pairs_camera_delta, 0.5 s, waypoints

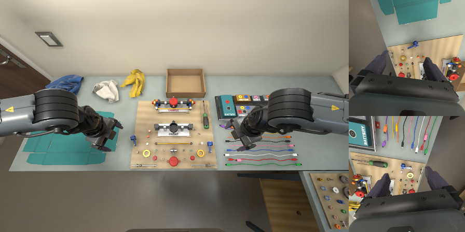R 259 92 555, 0 40 91, 34 86 -38, 94. L -264 93 555, 0 40 92, 34 -86 37, 94. Base. Head -1 66. Camera 768, 0 -40 -92

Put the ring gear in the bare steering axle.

R: position x=+0 y=+0 z=+0 | L: position x=+85 y=+15 z=+16 rotation rx=-0.4 ry=+8.3 rz=+20.3 grip=-40 | base forward=+0 left=+0 turn_left=+0.0 | head pan=+0.4 tilt=-0.4
